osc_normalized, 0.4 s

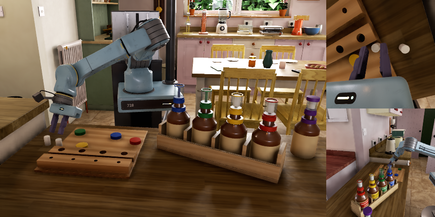R 565 -312 75, 48 -28 -83, -50 -87 1, 25. Base. Camera 1453 -63 464, -93 13 -35, 13 99 1

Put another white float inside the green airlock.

[-0.005, -0.011, -0.029, 0.000, 0.000, 0.000, 0.31, 0.000, 0.000, 0.000]
